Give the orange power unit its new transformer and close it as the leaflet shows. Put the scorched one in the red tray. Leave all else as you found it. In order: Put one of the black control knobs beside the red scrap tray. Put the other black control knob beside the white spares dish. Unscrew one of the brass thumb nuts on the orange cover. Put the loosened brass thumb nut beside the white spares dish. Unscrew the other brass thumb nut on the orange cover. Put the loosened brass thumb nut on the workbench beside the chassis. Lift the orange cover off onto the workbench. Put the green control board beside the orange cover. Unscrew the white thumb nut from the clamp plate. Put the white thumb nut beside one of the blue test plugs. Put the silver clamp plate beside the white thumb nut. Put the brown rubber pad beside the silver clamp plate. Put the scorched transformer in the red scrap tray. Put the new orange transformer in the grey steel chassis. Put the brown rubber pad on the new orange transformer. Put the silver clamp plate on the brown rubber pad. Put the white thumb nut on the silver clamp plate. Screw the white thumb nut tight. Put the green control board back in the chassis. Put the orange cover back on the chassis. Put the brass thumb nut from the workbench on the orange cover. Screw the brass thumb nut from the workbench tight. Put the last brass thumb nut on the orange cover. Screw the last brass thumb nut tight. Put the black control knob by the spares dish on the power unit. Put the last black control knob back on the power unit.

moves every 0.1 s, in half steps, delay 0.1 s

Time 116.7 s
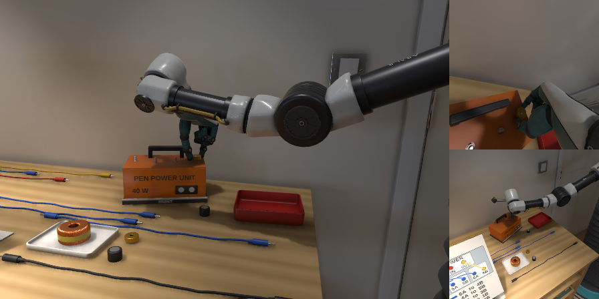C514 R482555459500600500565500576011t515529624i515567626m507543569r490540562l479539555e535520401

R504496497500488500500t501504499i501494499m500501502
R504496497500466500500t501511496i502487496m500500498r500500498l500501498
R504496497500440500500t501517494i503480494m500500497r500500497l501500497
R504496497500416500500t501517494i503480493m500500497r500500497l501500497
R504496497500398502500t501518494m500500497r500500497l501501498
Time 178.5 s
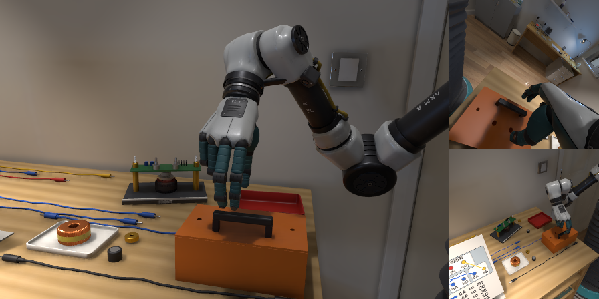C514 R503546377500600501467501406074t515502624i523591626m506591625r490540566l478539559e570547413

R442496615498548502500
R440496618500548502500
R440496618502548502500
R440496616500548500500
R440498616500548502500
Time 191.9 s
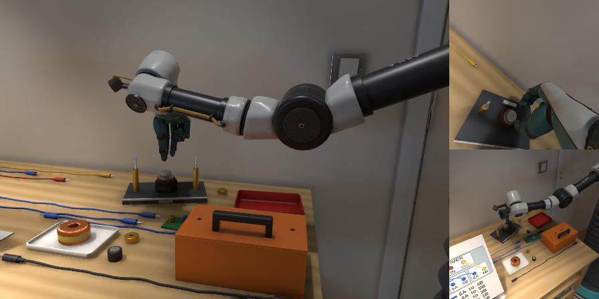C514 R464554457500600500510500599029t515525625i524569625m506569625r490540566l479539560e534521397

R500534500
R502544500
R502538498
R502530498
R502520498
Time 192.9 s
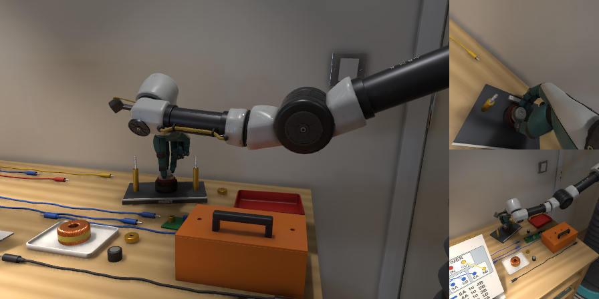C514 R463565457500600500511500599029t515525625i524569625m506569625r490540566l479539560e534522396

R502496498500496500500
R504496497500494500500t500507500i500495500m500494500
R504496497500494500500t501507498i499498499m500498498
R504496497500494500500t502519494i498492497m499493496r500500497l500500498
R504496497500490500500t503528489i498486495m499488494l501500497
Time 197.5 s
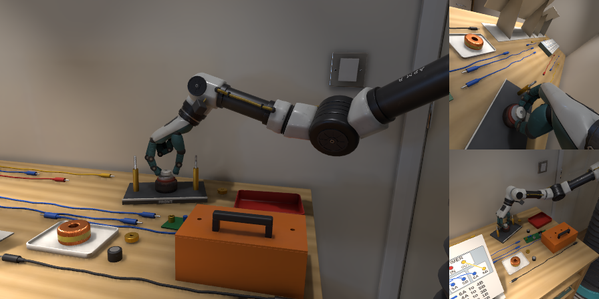C514 R463565458500600501400500503030t514524625i524569626m507568626r490543557l478541551e556529422

R499496496498602500500r500498506l501499506
R501498496500606500500r500499505
R501496496500606500500r500498503l500499504
R501496496500608500500i499499500r500500502
R502496498500608498500
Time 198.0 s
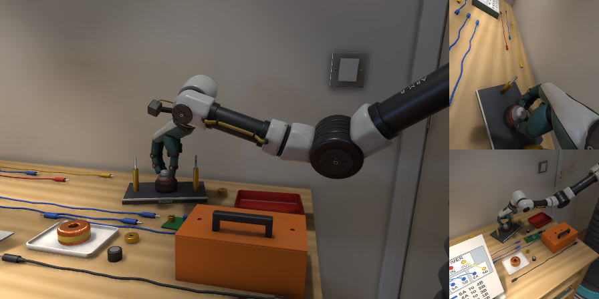C514 R463565457499600499437500578029t515525625i524569626m507568626r490540565l478539559e554537410

R501496496502598498500r500500501
R503496495502586498500
R503496495502574498500
R503494495500550498500
R503494495
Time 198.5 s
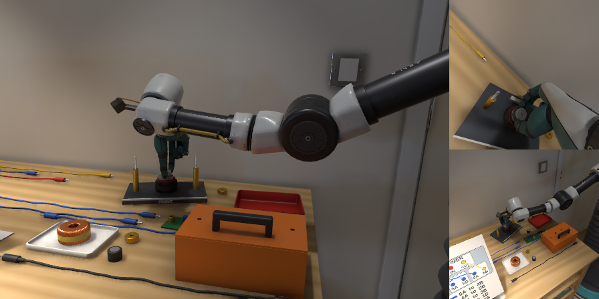C514 R463565457500600500506500600029t515525625i523568626m507568626r490540566l478539560e537526398

hold
hold
R504496497502500500500
hold
hold
hold
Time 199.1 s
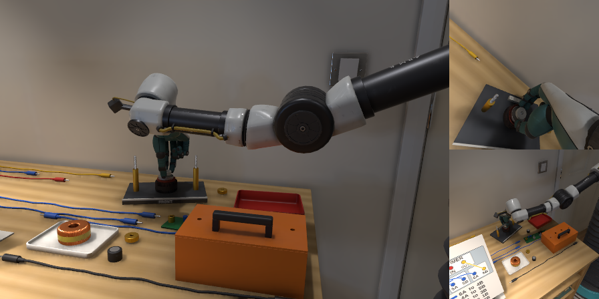C514 R463565457500600501511499599029t515525625i523568626m507568626r490540566l478539560e534522396

R504496497498498500500t500507500i500494500m500494500
R504496497498496500500
R502494498500494500500t500507500i500493500m500494500
R502496498500490500500t501505499i500497499m500498499
R502496498500468500500t501512496i499494498m499495497r500500498l501501498
R504496497500444502500t502519494i499491497m499492496r500500497
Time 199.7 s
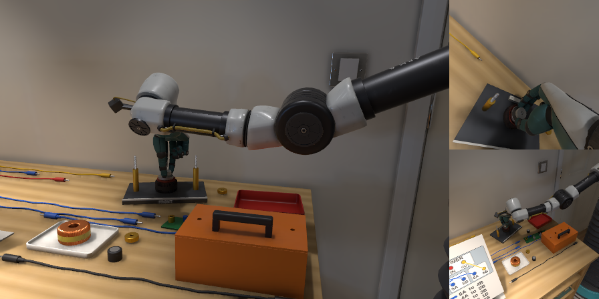C514 R463565457500600500507500600020t515529625i524564626m507564626r490540566l478539560e535523397

R504496497500422502500t502520493i499490497m500491496r500500497l501500497
R504494499500408500500i499489496m500490496r500500497l501500497
R502494500500398500500t501519494r500500497
R502494500500394500500r500500497l500500498
R502494498500394502500i498490497m500491497r500500497l500500498
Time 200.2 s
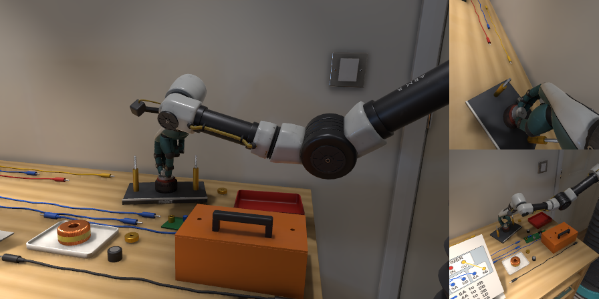C514 R463566457501600500446500584018t516530624i525563625m506563625r490540561l479539555e550536406

R502494498500392502500
R502494498500396502500r500501498l500501498
R502494498498402500500
R502494498498410500500
R502494498498424500500r499501499l500501499
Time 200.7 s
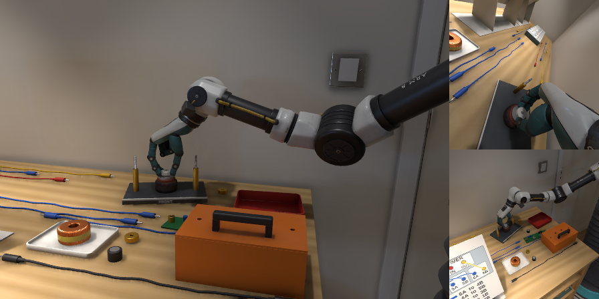C514 R463565457500600501401500513018t515530625i524563625m507563625r490541558l479540553e558532420

R502494500500434502500
R502494500500440500500
R504494497500456500500r500501499l500501499
hold
hold
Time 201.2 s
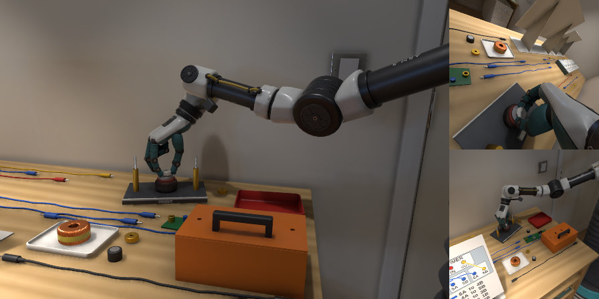C514 R463565457500600500409500459018t516530625i524563625m507563625r490542557l478542552e547517421

hold
R504494497500502500500t500513496i498493498m500495498r500501500
R504496497500508500500t500503499i500498499m500499499r500501500
R504496497500528500500t500498500i500501500m500501500r500499500
R504496497500548500500t500497500i500504500m500504500r500499500
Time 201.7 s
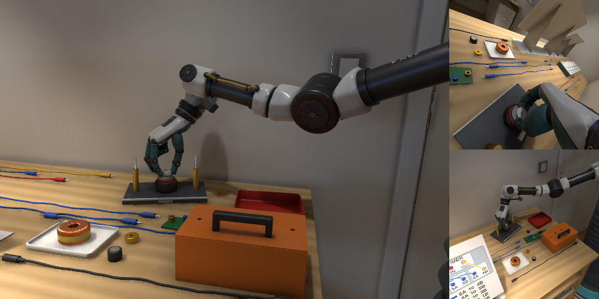C514 R463565457500600500408500460020t516528625i524563625m507563625r490543556l478542551e547517421

R506496497500564502500t500496500i500505500m500505500r500499501l500499501
R503496495500578502500i500505500r500499504l500498503
R503496493500588500500t500499500i500502500l501497504
R501496494500596500500i499500500r500499507l501499505
R499496496500604500500
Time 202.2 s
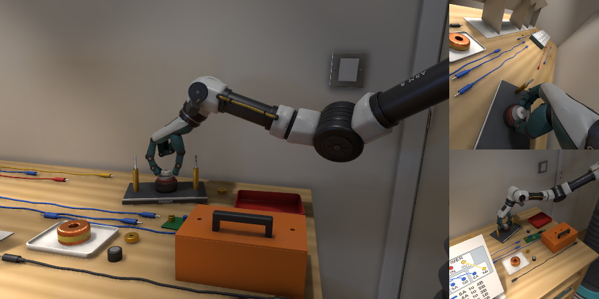C514 R463565457500600500402500520029t516525625i524569626m507569625r490541560l478539555e558531421

R499498496500606500500t499501500r500500504l500500503
R501496496500608500500r500500502
R502496498502608500500l500500502
R502496498502606500500r500500501
R501496496502596498500l501500501
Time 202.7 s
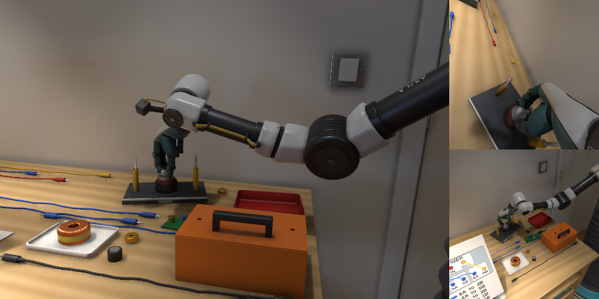C514 R463565457499600500454500589028t515526625i523568625m507569625r490540566l478539559e550536406

R501496496500584498500
R503494495500572498500
R503494495502546498500
R505494495502520498500
R504496497
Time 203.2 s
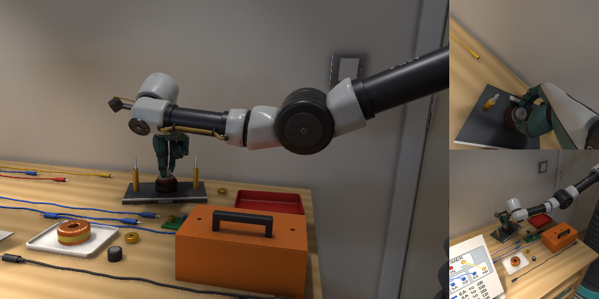C514 R463565457500600500510500599028t515526625i523568625m507569625r490540566l479539559e534523397

hold
hold
hold
Rt500506500i500495500m500495500
R504496497500496502500
R504496497500494502500t500506500i500495500m500495500
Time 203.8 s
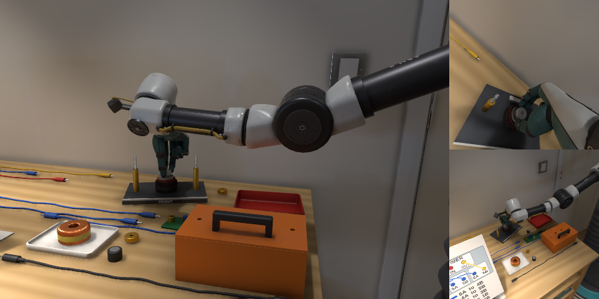C514 R463565457500600500510500599023t515528625i524566626m507566626r490540566l479539559e534521396

R504496499500490500500t500500499i500497500m500499500
R504496497500468500500t501509498i500496499m499496499r500500499
R504498497500444500500t501516495i499494498m499493497r500500497l500500497
R504498497500422500500t502521493i499491497m499491496
R504496499500408500500r500500497
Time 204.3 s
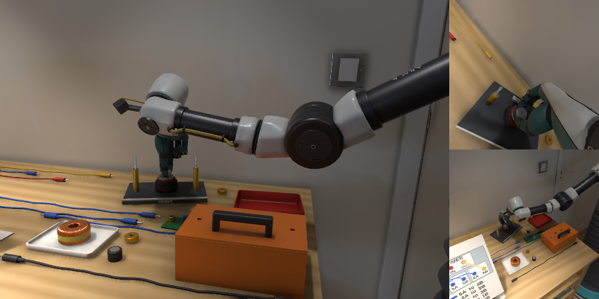C514 R463565457500600500483500599019t516530624i524564626m506564625r490540564l479539558e540529399

R504496499500398500500t500519494r500500497l501500498
R504496499500394500500i498491497r500500497l501501498
R502496500500394500500r500500497l500501498
R502496500500394500500r500500497l500500498
R502496500498398500500t499519494l500500498
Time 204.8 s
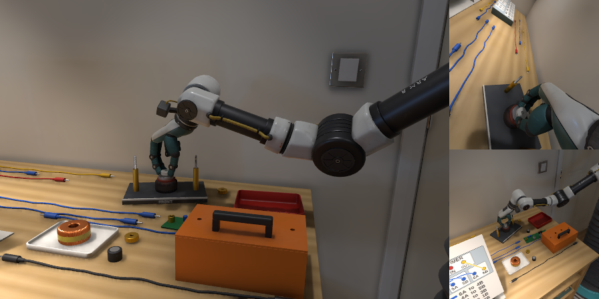C514 R463565457501600501415500552018t516531624i524563625m506564625r490540560l479540554e555537413

R502496500498402500500r500501498l500501498
R502496500498410502500
R502496500498424502500
R502496500498434502500r499501499l500501499
R502496500500440500500
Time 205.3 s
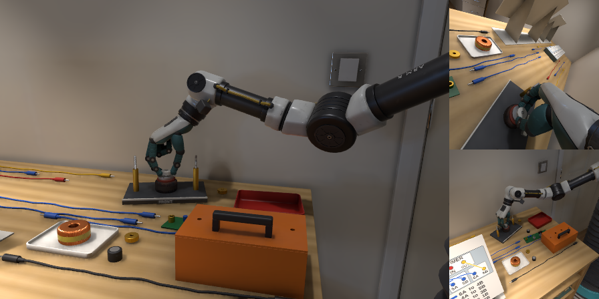C514 R463565457500600500402500481018t516530624i524563625m506563625r490541557l479541552e555527422

R502496498500456500500
Rt498519494i499490497r500501499l500500499
hold
hold
R504496497500502500500t498516495i498492498m500493498r500501500
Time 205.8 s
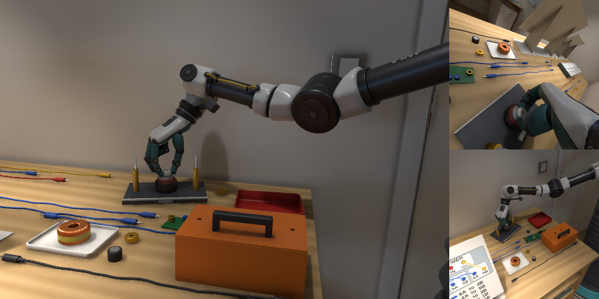C514 R463565457500600500410500457018t515530624i524563625m506563625r490542556l478542551e547517421

R502496498500510500500t499507498i499497499m500497499
R502496500500530500500t500499500i500501500m500501500r500499500
R502496500500552500500t501498500i500503500m500503500r500499500
R504496497500568500500t501497500i500505500m500504500
R503496495498580500500i500503500
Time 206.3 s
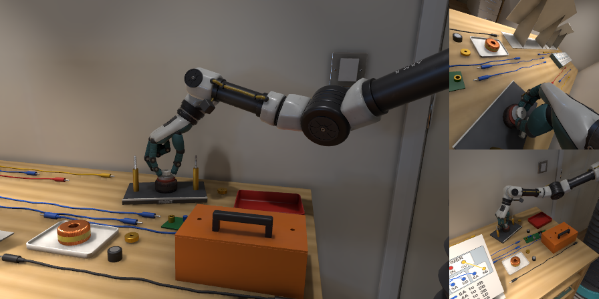C514 R463565457500600501402500479023t515528625i524566625m506566625r490542556l478542551e552523422

R503496493498588502500t500497500m500501500l500500501
R501496496500598502500t500499500r500499502l500500503
R501496496500604500500m500501500r500499506l500499503
R499496496500606500500t499500500m501501500r500499505l501498504
R500496498500608500500
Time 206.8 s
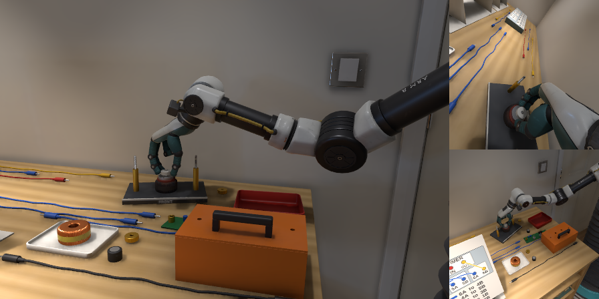C514 R463565457500600499416500554028t516525625i524568625m506568625r490541560l478541554e558536416

R502496498502608500500r500500502l501498504
R502496498502606498500r500500502
R501496496502596498500r500500502
R501496496500584498500r500500502l500500502
R504496497500570498500r500500502
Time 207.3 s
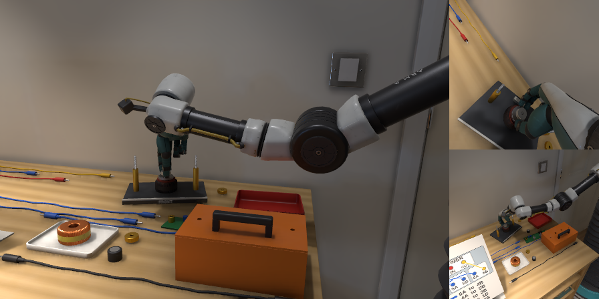C514 R463565457499600500485500599028t515525625i524568625m507569625r490540564l479539558e542532401

R504494497502544498500r500500502
hold
hold
R504496497500500500500
hold
Rt500502500i500499500m500499500
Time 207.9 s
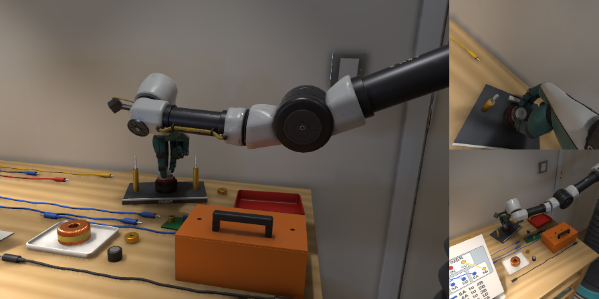C514 R463565457500600501511499599028t515525625i524568625m507569625r490540566l479539560e534521396

R504494497500498500500t500506500i500495500m500490500
R504494497500496500500m500495500
R504496497500494500500t500505500i499495500
R504496497500494502500t500500499m500501499
R504496497500478502500t501508498i499496499m499494498r500500499l500500499
R504496497500454500500t501515496i499493498m499490497r500500497l501500497
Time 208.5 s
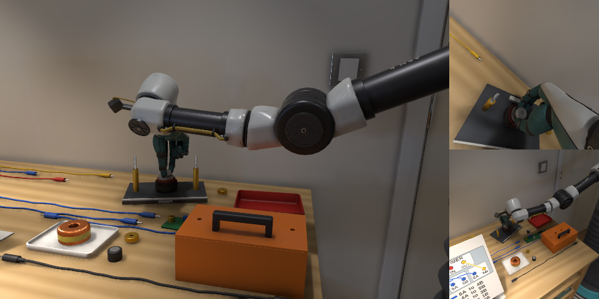C514 R463565457500600500508500600021t515528625i524564626m507565626r490540566l479539560e535523397

R504496497500430500500
R504496497500412500500m500493498r500500497l501501497
R504496497500402500500t500514496i499493498r500500497l501501497
R502496498500396500500t500516495i499492497m500492497r500500497
R502496498500394500500t500518494i499491497m500491496r500500497l500500498
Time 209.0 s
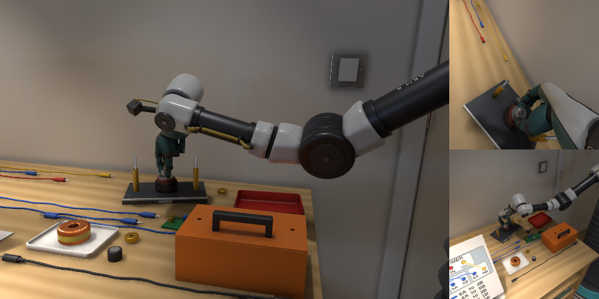C514 R463565457500600500452500588019t516530625i524564626m506563626r490540562l479540555e548536405

R502496498498394500500t500519494m500490496r500500497l500500498
R502496498498394500500l500500498
R504496497498398500500t500518494i498491497r500501498l500501498
R504496497498406502500
R504496497498418502500
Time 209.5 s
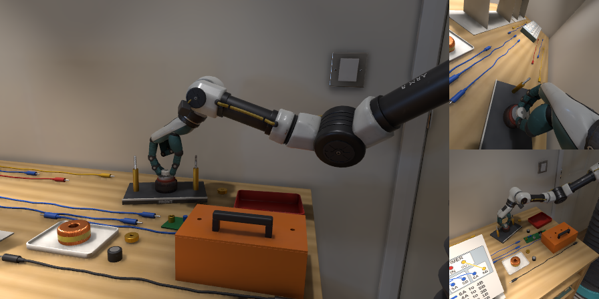C514 R463565457501600501402501519018t515530624i524563625m506563626r491540558l479540552e558532420

R504494497498430500500r499501499l500501499
R502496498500436500500
R504496497500450500500
R503494495500470500500r500502499
hold
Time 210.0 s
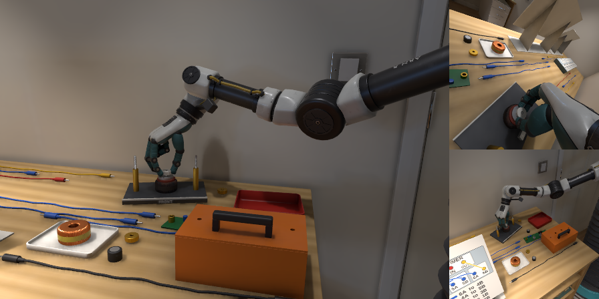C514 R463565457500600500408500461018t515530624i524563625m506563625r490542556l478542551e549519421

hold
hold
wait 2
R505494495
hold
hold
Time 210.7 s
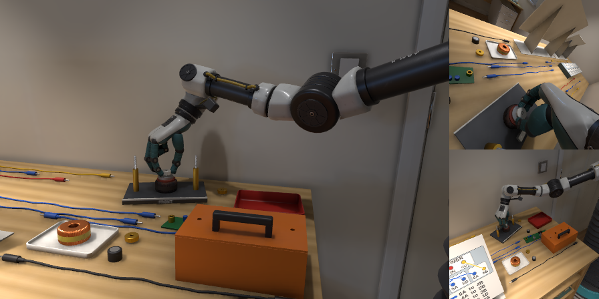C514 R463565457500600500410500457018t515530624i524563625m506563625r490543556l478542551e547517421

hold
R505494495500502500500t500511497i499495499m500495498
R505494495500508500500t500501500i500499500m500499500
R504494497500530500500t500498500i500502500m500502500
R504494497500552500500t500496500i500504500m500504500
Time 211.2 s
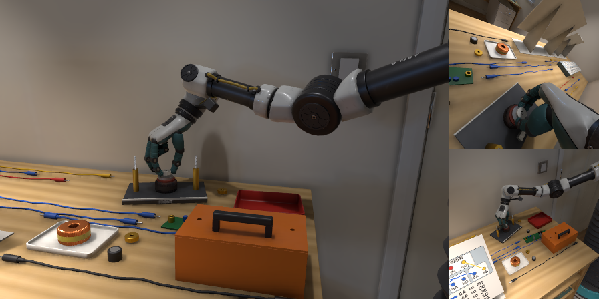C514 R463565457500600500408500461020t514528625i524564626m506564626r490543556l478542551e548518421

R505496495500568502500i500504500
R503496495500580502500
R501498496500588500500m500502500r500499502l500499501
R499496496500596500500
R499496496500602500500r500498506l500498505
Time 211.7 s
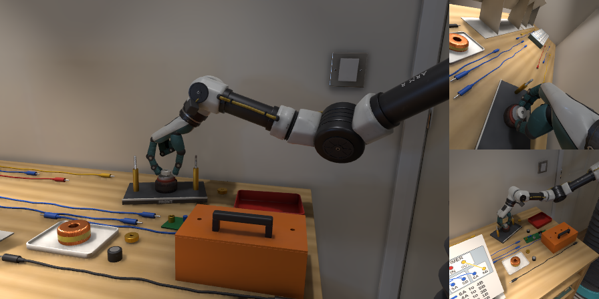C514 R464565457500600500402500522028t514525625i524568626m506568626r490543557l478541551e559532420

R501496496500606500500r500499504
R502496498502606500500
R502496498502606500500r500500502l501499503
R502496498502604500500
R501496496500596500500r500500502
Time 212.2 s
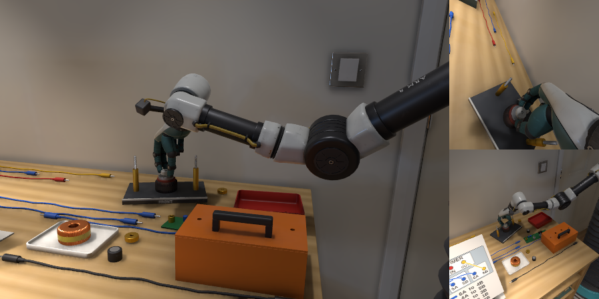C514 R463565457499600500455500589028t514525625i524568626m506569626r490541562l479539557e550536406

R501496496500588498500r500500502l500500502
R503496495500566498500r500500502
R503494495502536498500
Rr500499501l500501501
Rr500499501
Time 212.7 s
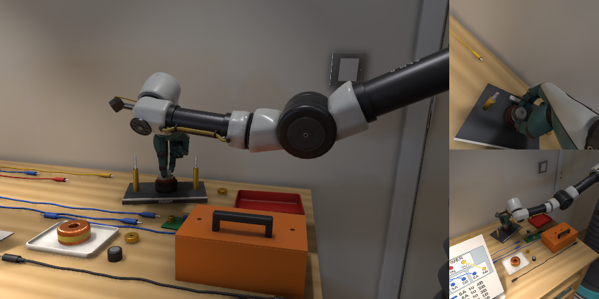C514 R463565457500600500507500600028t514525625i524568626m506569626r490541565l478538559e536524397

hold
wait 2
R502496498
R500498500
hold
hold
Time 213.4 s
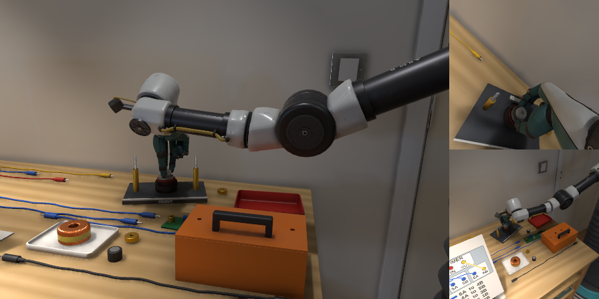C514 R463565457500600500507500600028t514525625i524568626m506569626r490540566l478539560e535523397

hold
R504494497500498500500t501506500i500495500m500494500
R504496497500496500500
R504496497500494500500t500505500i500494500m500494500
R504496497500488500500t500501500i500499500m500498499
R504496497500464500500t501508498i499496499m500495498r500500499l501500499
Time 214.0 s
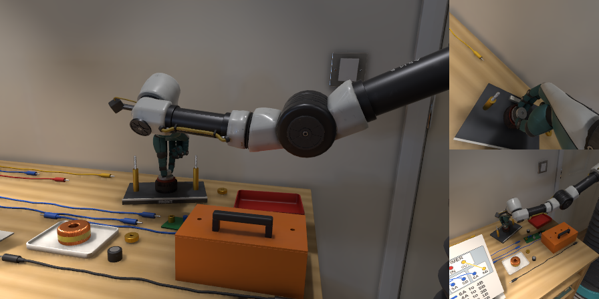C514 R463565457500600500505500600021t515528625i524564626m506565626r490540566l478539560e535524397

R504496497500438500500t501516495i498493497m500492496r500500497l501500497
R504496499500414500500t501519494i498490497m500490496
R504496499500396500500r500500497l501500497
R504494499500384500500t500518494i499490497m499490496r500500497
R504494497500378500500l500500498
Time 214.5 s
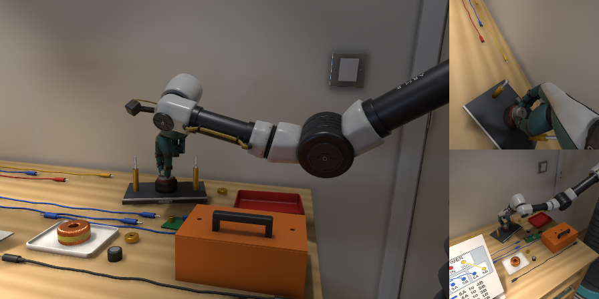C514 R463565457501600500453500588018t516530624i523563626m507564625r490540563l479539557e548535405

R502494498498380502500r500500497l500500498
R502494498498390502500
R502494500498400502500t500518494r500501497l500501498
R502494498498410500500
R502494500498420500500
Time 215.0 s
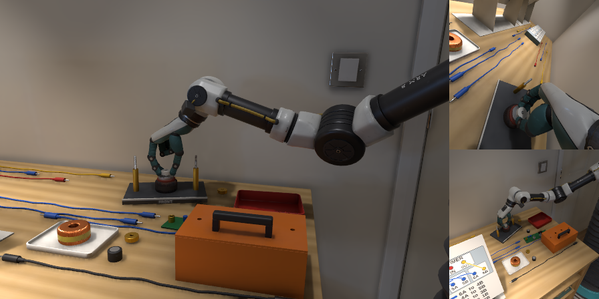C514 R463565457500600501401500512018t516530624i524563625m505563625r491540559l479540554e558532420

R502494500500426500500r499501499l500501498
R504492497500446502500
R503492495500472502500
R504494497t499519494r500501499l500501499
Rt499518494m501492497
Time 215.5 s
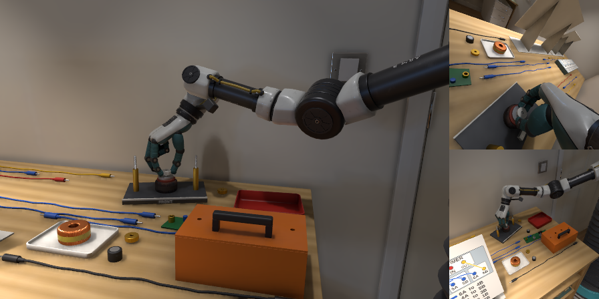C514 R463565457500600500408500462018t516530624i524563625m505563625r490542557l478541551e549520421

R504494497500500500500t499516495i499492498m501493498r500501499
Rm500493497
Rt499513496i499493498m500493497
Rt499509498i499496499m500496499
R504494497500502500500t500502500i500499500m500499500
R504494497500512500500t500499500i500502500m500502500
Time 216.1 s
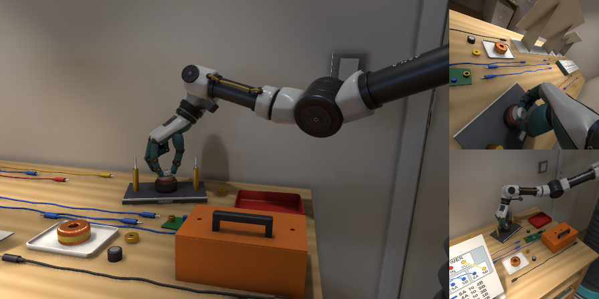C514 R463565457500600500408500461019t515529624i525563626m507564626r490543556l478542551e549519421

R504496497500538500500t500497500i500504500m500504500
R504496497500562500500t500496500i500505500m500504500
R503496495500578500500i500503500m500503500
R503496495500588500500t500499500r500499502l500499501
R501496494500594502500i499500500r500498506l501497503
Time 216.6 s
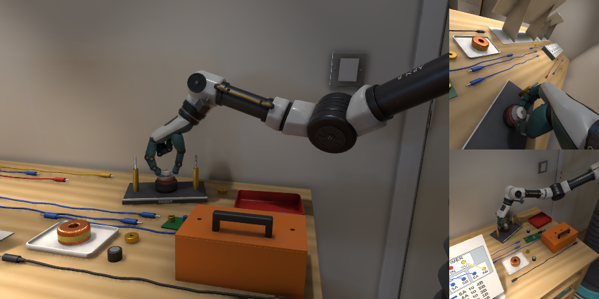C514 R464565457500600500400500496028t515525625i525568626m506568626r490543556l478542551e557528422

R501496496500604500500r500500505l500498504
R499496496500612500500r500499503l501498504
R500496498500618500500r500500502l501500505
R502496498502622500500r500500502l501500504
R501496496502610498500r500500502
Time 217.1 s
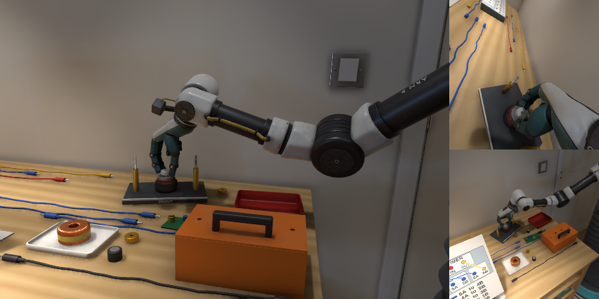C514 R463565457499600499433500574029t515525625i524568626m506569626r490541562l479539556e553537410

R501496496502594498500r500500502l500500502
R502496498502582498500r500500502
R504496497500560498500r500500502
R503496495500530500500
Rr500499501
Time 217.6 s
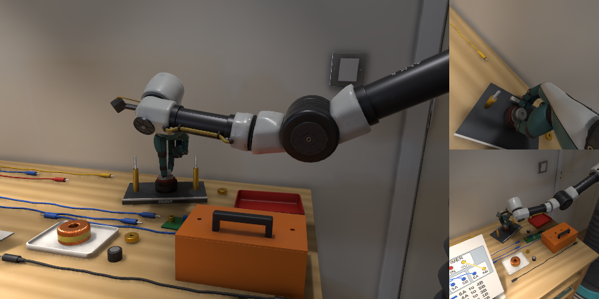C514 R463565457500600500503500600029t515525625i524568626m507569626r490541565l479539560e536525397

R504496497
hold
Rt500506500i500494500m500494500
R503496495500498500500
R503496495500496500500t500506499i500493499m500493499
